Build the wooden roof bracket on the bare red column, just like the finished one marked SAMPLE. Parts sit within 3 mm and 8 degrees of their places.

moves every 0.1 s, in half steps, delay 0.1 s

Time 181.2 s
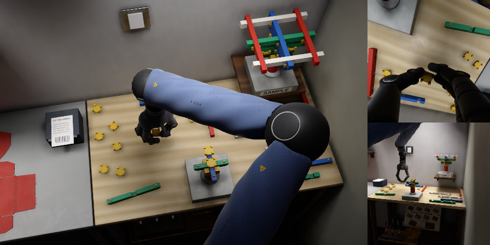C562 R472802394495600499409495459013t500479676i515507676m485524678e547668330

R564446430e563468428
R564448430497496499500e562472424
R564450430e560474420
R566452429497498499500e560478416
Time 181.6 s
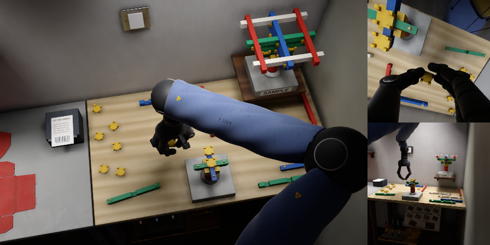C562 R486792379495600499410495456013t500479676i515507676m485524678e561661313

R566454429497496499500e559482414
R569456426e559488411
R570464428499496498500e558494410
R571472430e554500410
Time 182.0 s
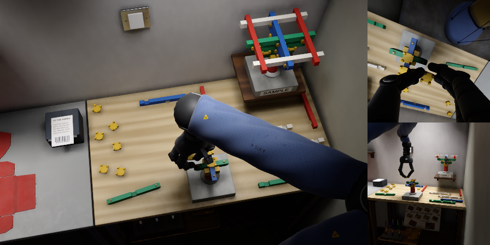C562 R501782363495600498411495454013t500479676i515507676m485524678e575656293

R568486439497496499500e550510422
R559504455e546526446
R545518473e545548473
R530526490499496498500e534552494
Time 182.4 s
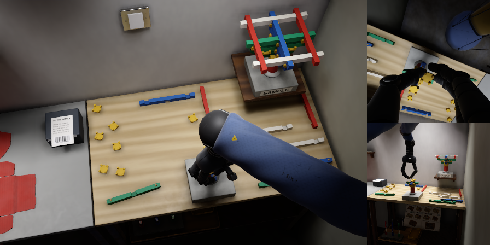C562 R514781352495600498412494452013t500479676i515507676m485524678e586658276

R516526499e518536505
R506516501499498498500e505516508
R498506501499498498500e502508506
hold
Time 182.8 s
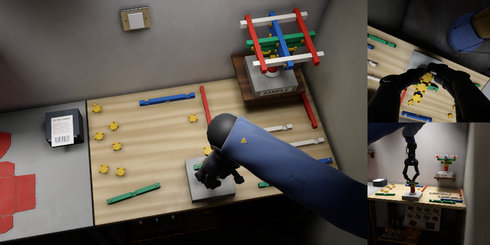C562 R518786351495600497413494450013t500479676i515507676m485524678e590665276

hold
R499496498
hold
hold
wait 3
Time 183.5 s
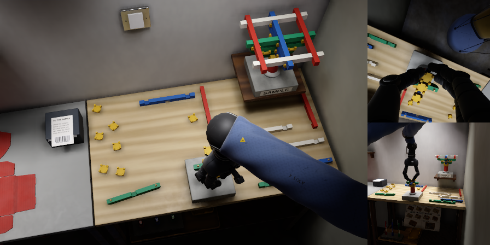C562 R518786351495600497414494450013t500479676i515507676m485524678e590666276

R497500499503498501500
R497504499507496503500
R497508499507494503500
R497508499506496501500
R497508499
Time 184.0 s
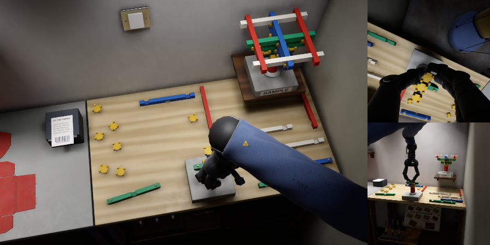C562 R518788352494600500415495448013t500479676i515507676m485524678e592667274

R497506499
R497504499
hold
R498498497
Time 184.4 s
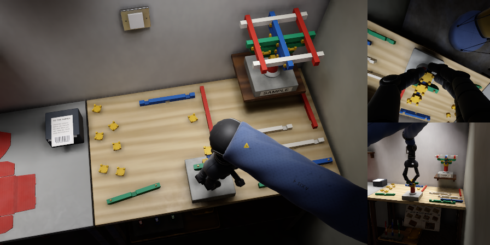C562 R518790352494600501415495447013t500479676i515507676m485524678e592669275

hold
hold
Rt500502499m500496499
Rt500501500m500499500
Rt500499500i500501500m500501500
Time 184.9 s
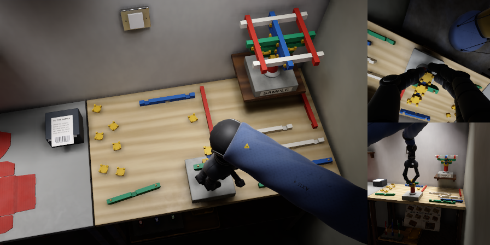C562 R518790352494600501415495447013t500479676i515507676m485524678e593669274

Rt500498500i500503500m500502500
Rt500496500i500504500m500504500
Rt500495500i500506500m500505500
Rt500494500i500517501m500506500
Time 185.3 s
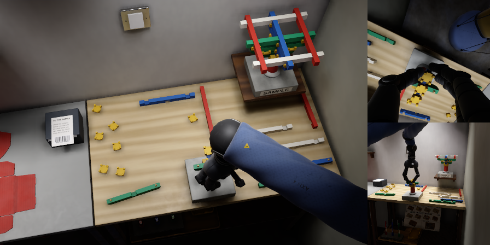C562 R518790352494600501415495447018t500477677i515509676m485526678e593669274

Ri500516502m500503500
Ri500513502m500499500
Rm500497500
R497494499i500503500
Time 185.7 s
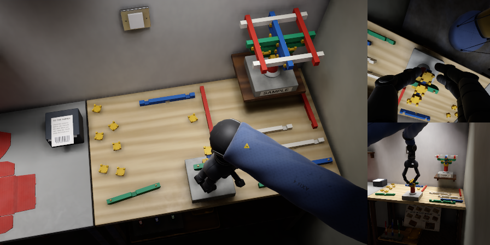C562 R518790352494600501415495447034t500471677i515524678m485530678e593669274

R497480499
R491466501500496500500
R468458506500484500500
R439460513499472498500e464464536
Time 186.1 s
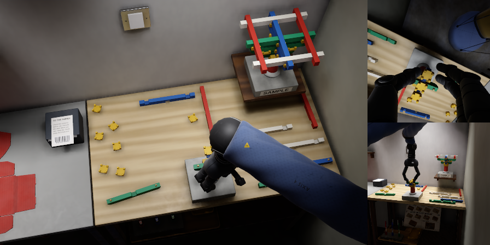C562 R518786352494600501416495446034t500471677i515527678m485528678e592667274

R413476521499466498500e448462563
R397496524499466498500e440474580
R397520524499466498500e441490589
R401536524500466500500e440502591
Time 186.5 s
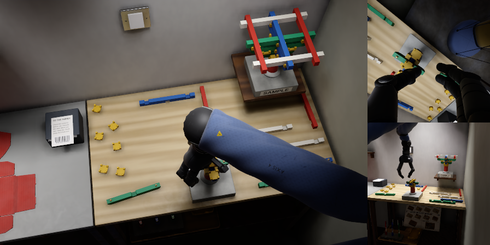C562 R501782356495600499430496428034t500471677i515527678m485528678e581659287

R405546523498466501500e439510593
R407552522498466501500e437518591
R409558521500464500500e435524590
R410560523502466499500e434528589
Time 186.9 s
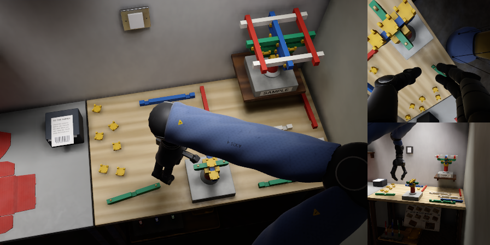C562 R481791362496600496451494413034t500471677i515527678m485528678e566660308

R412560522502466499500e427530586
R412560522501466502500e424534581
R414558522501466502500
R420554521502466499500
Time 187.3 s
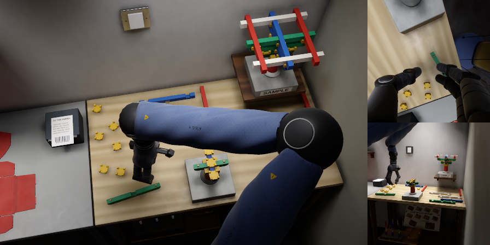C562 R462805367498600495475494403034t500471677i515527678m485528678e548665327

R428544518502466499500
R439536516502464499500
R453526512502466499500e449512531
R465516508502468499500e461504521
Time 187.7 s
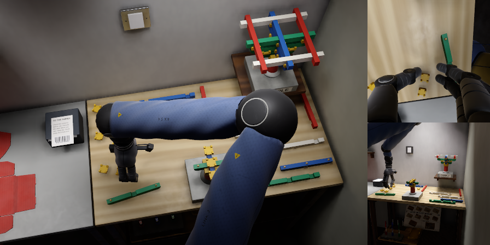C562 R447815371500600494501494400034t500471677i515527678m485528678e532671340

R476508504501476502500e476502511
R486504500500486500500e488502508
R496500501500494500500
R497498499
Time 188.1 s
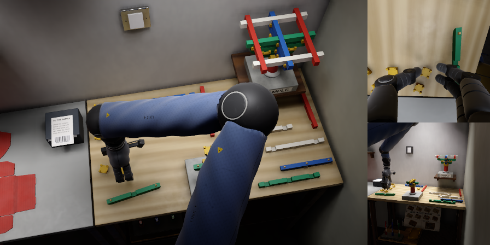C562 R442818373501600495519495402034t500471677i515527678m485528678e525671343

hold
hold
hold
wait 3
R498510501
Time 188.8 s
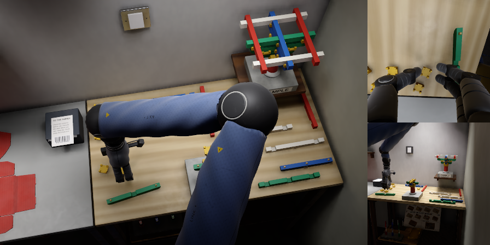C562 R441818373501600495520495402034t500471677i515527678m485528678e525671343

R498522501502500499500
R498532501
R497532499
R497524499
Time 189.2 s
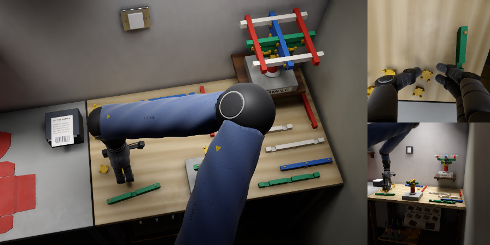C562 R442824373501600495520495402034t500471677i515527678m485528678e524674345

R497512499
hold
hold
hold
Rt500505500i500495500m500495500
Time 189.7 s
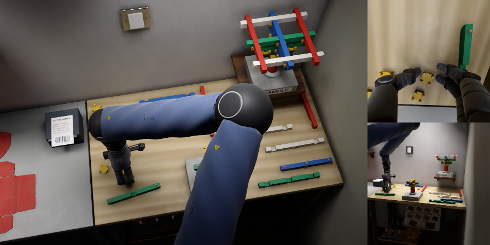C562 R441826373501600495520495402034t500471677i515527678m485528678e524677347

hold
Rt500505500m500495500
Rt500505500i500495500m500495500
Rt500505500i500495500m500495500
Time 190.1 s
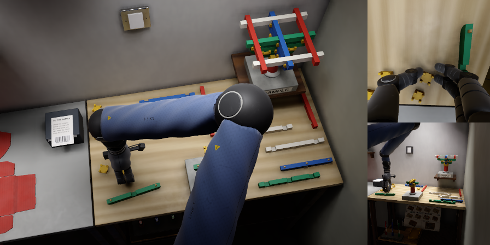C562 R441826373501600495520495402024t500476677i515523678m485523678e524677347

Rt500499500i500495500m500499500
Rt500499500i500495500
Ri500495500m500500499
Ri500495500
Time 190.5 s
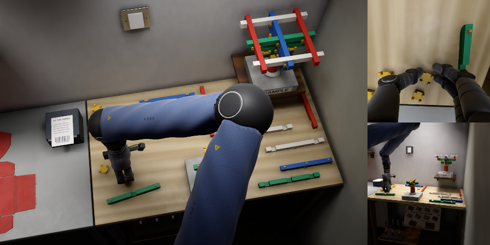C562 R441826373501600495520495402021t500476677i515517678m485522679e524677347

Ri500495500
Ri500495500
Ri500495500
Ri500495500
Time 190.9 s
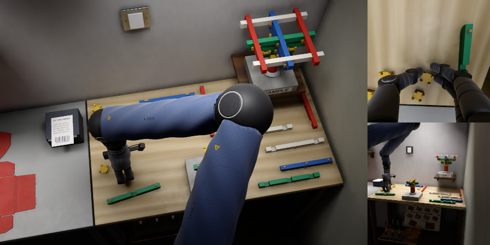C562 R441826373501600495520495402019t500476677i515511678m485523678e524677347

Rt500503499i500499499m500498499
Rt500506498i500498499m500496499
hold
Ri500499499m500496499
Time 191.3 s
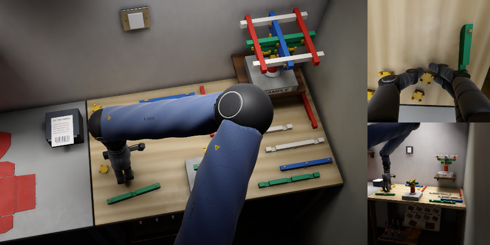C562 R441826373501600495520495402015t500478676i515508677m485523678e524677347

Rm500495499
hold
hold
R497480499
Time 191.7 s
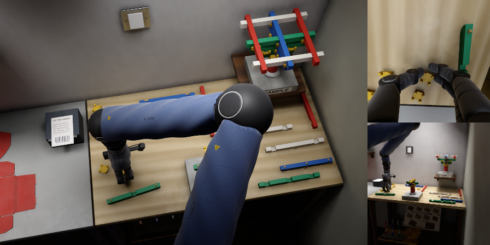C562 R441826373501600495520495402014t500478676i515507676m485523678e524677347

R502464499e507476486
R525456503500498500500e526468474
R552456507500494500500e544468464
R570450505500492500500e559466455
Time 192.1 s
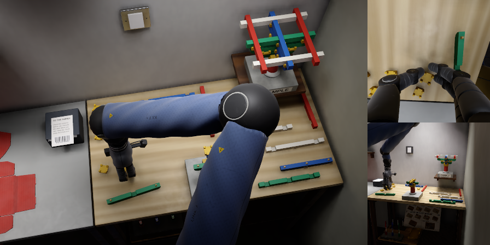C562 R445820374501600496521495402014t500478676i515507676m485523678e526672343

R577442500500492500500e562462448
R578438495499494498500e561460444
R576436496499494498500e557460441
R575436494499492498500e553462439
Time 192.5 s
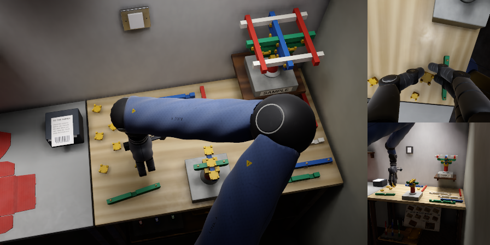C562 R462808374501600496526496404014t500478676i515507676m485523678e539663332

R576436496499492498500e551462436
R578438495499494498500e550466437
R578440495499494498500e548470435
R579440496499494498500e546472434
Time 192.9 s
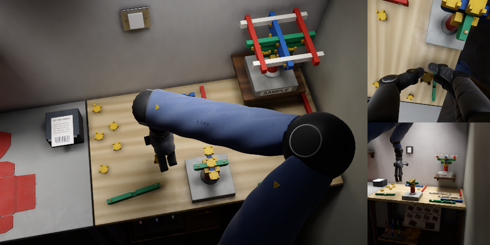C562 R479794373501600496531495405014t500478676i515507676m485523678e551655317

R580444495499492498500e557496441
R582446497499492498500e566512447
R587452498499494498500
R588456500499494498500
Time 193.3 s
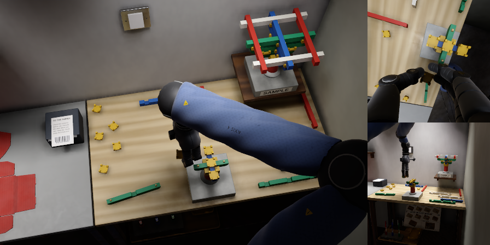C562 R498783372501600496537495407014t500478676i515507676m485523678e564652303

R587462498501494497500
R592476498501492497500e532498450
R592494495498492497500e530504459
R575516494499494498500m500494498e537526476
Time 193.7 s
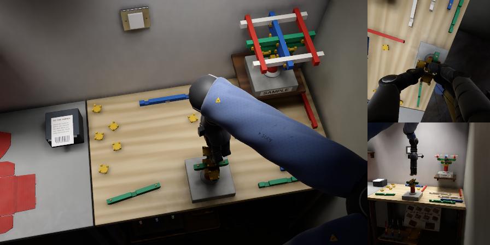C562 R518777371502600496542495409014t500478676i515507676m485523678e573652290

R552534492501494497500e548554493
R531540492501492497500e537552502
R513534491501492497500e519532504
R503520493501494497500
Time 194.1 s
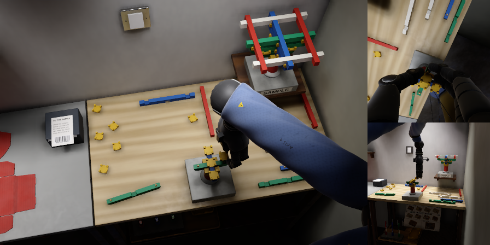C562 R529784370502600495546495412014t500478676i515507676m485522678e581659287

R498510494499494498500
R498504497500496500500
R499500498
hold
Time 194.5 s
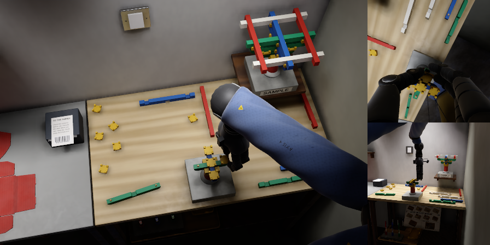C562 R529787369503600495549495413014t500478676i515507676m485522678e582661287

hold
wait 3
R497500499500498500500
R497504502498496501500
R495506503498496504500
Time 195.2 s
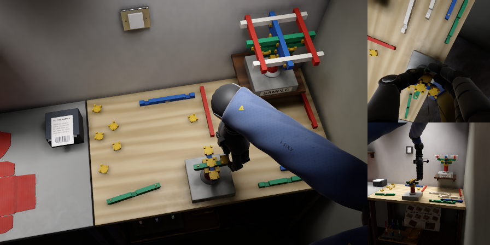C562 R529787369503600496550495413014t500478676i515507676m485522678e582661287

R496508501
R497506499500500500500
R497504499
hold
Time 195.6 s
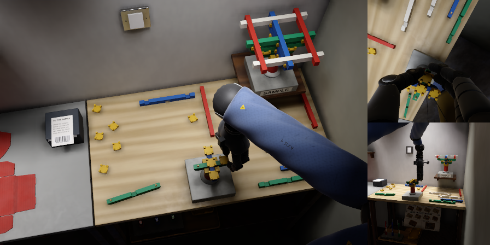C562 R529789370501600494551495414014t500478676i515507676m485522678e582663288

R496498498
hold
hold
hold
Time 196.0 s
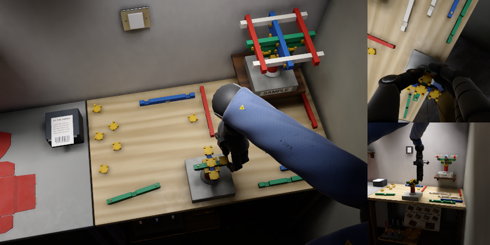C562 R529789370501600494551494414014t500478676i515507676m485522678e582663289

Rt500501500m500497499
Rt500499500m500499500
Rt500498500i500502500m500502500
Rt500497500i500503500m500503500
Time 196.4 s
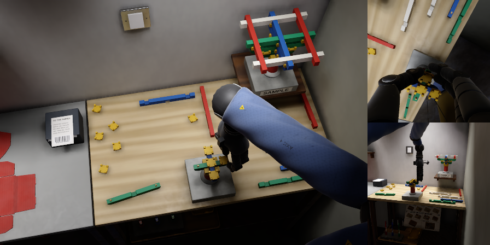C562 R529789370501600494551494414015t500477677i515507676m485523678e582663289

Rt500497500i500505500m500504500
Rt500494500i500512501m500507500
Rt500496500i500516501m500504500
Ri500514501m500501500
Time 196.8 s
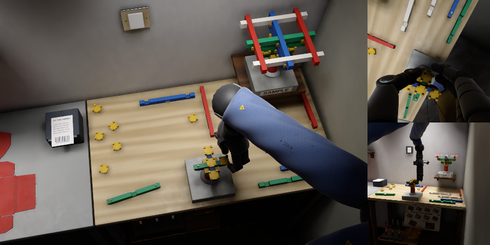C562 R529789370501600494551494414023t500474677i515512677m485527678e582663289

Ri500509501
Ri500505501
R499490498
R499474498
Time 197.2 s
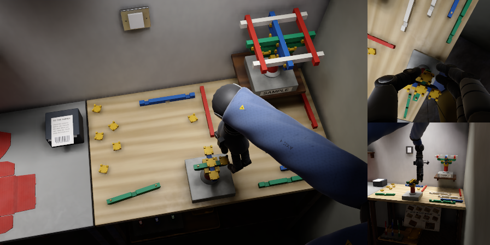C562 R529789370501600494551494414034t500471676i515527678m485528678e582663289

R490466514500502500500
R474468541500506500500
R462474563500510500500
R453478574500512500500e449490562
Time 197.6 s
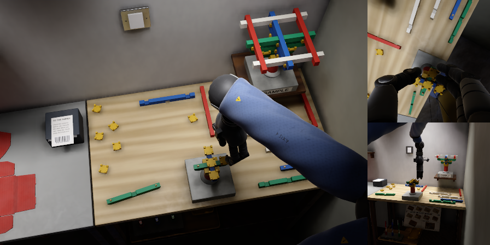C562 R526783376501600494549495413034t500471676i515527678m485528678e579661291

R449482576502512499500
R448492574502510499500
R450506573502510499500
R453520574502510499500
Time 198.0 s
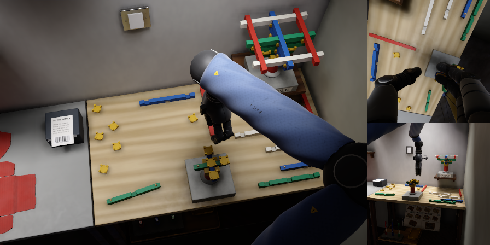C562 R515781392501600494541494409034t500471676i515527678m485528678e568659305

R456534572502510499500
R458546568502510499500
R461556561503510501500e460542564
R464562555503512501500
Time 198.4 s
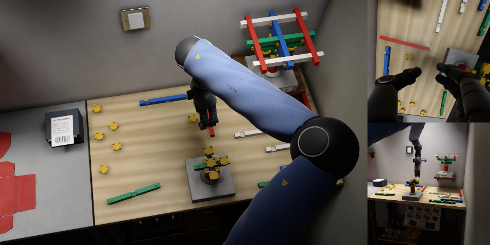C562 R507790408501600494534494406034t500471676i515527678m485528678e557665320

R468568550503512501500
R469574544502510499500
R472572537503510498500
R475564531504510499500
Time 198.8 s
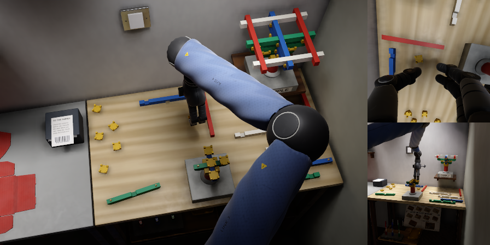C562 R500805419501600494526494404034t500471676i515527678m485528678e549675333

R479552523503510501500
R485540514502510499500
R489528509502512499500
R492516505502510499500
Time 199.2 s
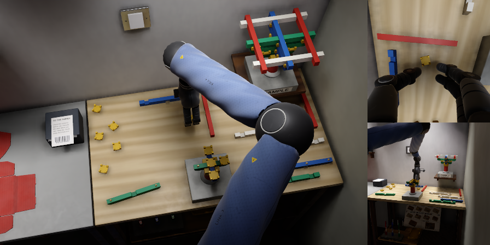C562 R497817424501600494518494402034t500471676i515527678m485528678e545685340

R495506503502508499500
hold
hold
hold
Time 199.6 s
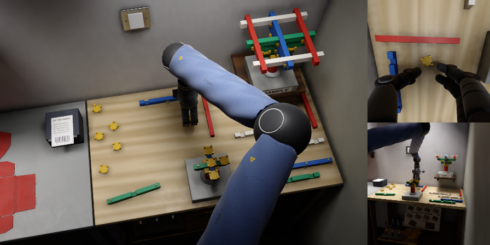C562 R496818425501600495514495401034t500471676i515527678m485528678e545687341

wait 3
R496510498501502502500
R494522499e498518508
R497532499
R497532499
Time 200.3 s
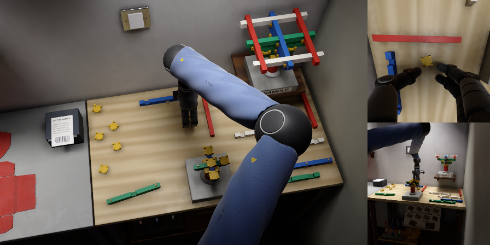C562 R496821425500600495513495401034t500471676i515527678m485528678e545689341

R499524498500500500500
R499512498
R497502499
hold
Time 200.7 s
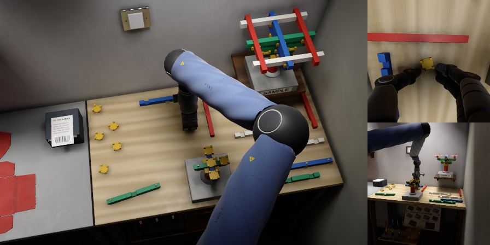C562 R496827425500600495513495401034t500471676i515527678m485528678e545692343

hold
hold
Rt500505500i500495500m500495500
hold
Ri500495500m500495500
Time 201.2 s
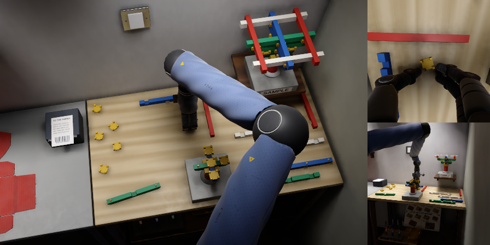C562 R496827425500600495513495401030t500473676i515526678m485526678e545692343

Rt500505500i500495500m500495500
Rt500505500i500495500m500495500
Rt500499500i500499500m500495500
Rt500499500m500495500
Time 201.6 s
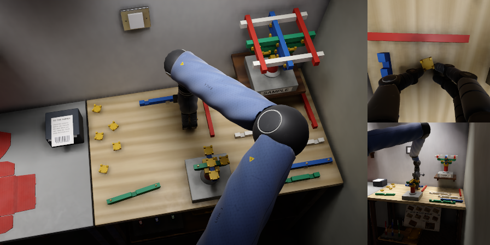C562 R496827425500600495513495401021t500477677i515522679m485520678e545692343

Rm500495500
Rm500495500
Rm500495500
Rm500495500
